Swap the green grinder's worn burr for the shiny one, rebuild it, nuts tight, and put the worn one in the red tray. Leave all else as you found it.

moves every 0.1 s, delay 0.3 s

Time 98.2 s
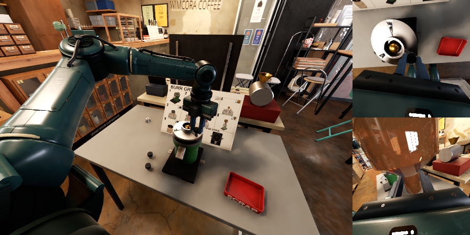C535 R627566310439500579579500561042e632546199 L520581343500600499584500446024e447515331 E529535

L500500503501446501500
L500500502501446501500
L500500502501446501500e506488494
L499500502501447501500
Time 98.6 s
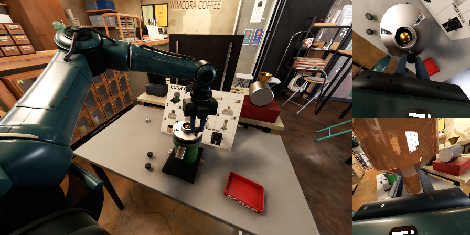C535 R627566310439500579579500561042e632546199 L520581343500600499597500524024e448511329 E529535

L499500502501450501500e506488493
L499501502501469501500
L499501501500489501500
hold
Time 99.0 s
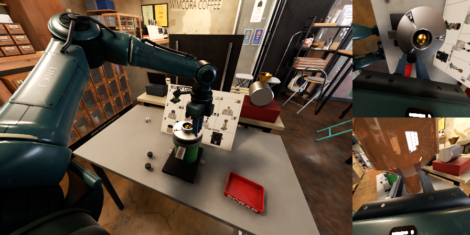C535 R627566310439500579579500561042e631546199 L520580343501600499549500587024e450506327 E529535

hold
L499500501500524501510
L499500501500547500509e496509505
L499500501500554500500
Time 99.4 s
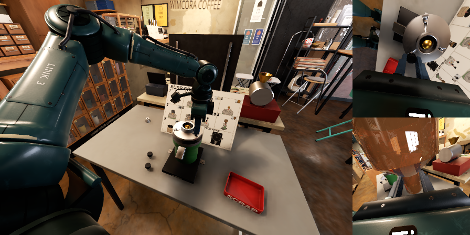C535 R627566310439500579579500561042e631546199 L520580344501600500523500597024e451504325 E529535

L499500500500555500500
L500501500500555500500e496511506
L500501500500554500500
L500500500500554500500
